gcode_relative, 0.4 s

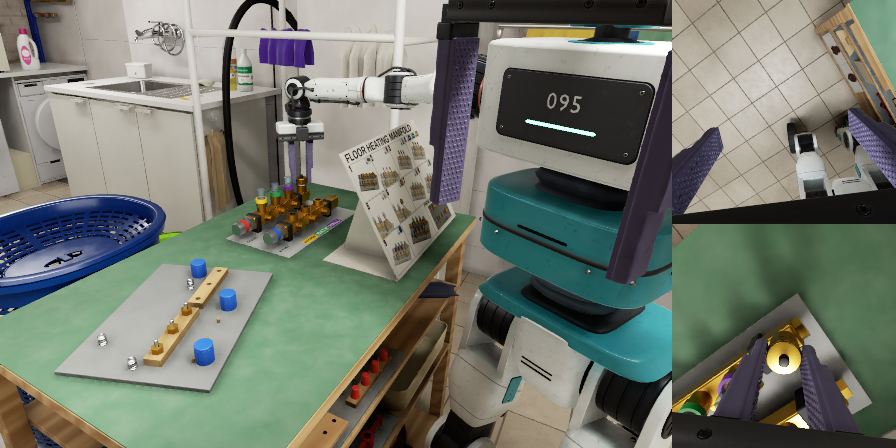R 91 -801 889, 0 0 -100, -95 31 0, 34. L 474 183 1207, 0 0 -100, 0 -100 0, 128. Base. Camera 737 354 1328, -51 -76 -41, -83 55 1

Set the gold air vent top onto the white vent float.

T1 G91 G1 X0.7 Y-0.1 Z-0.1 A0.0 B0.0 C-46.8 S23.6
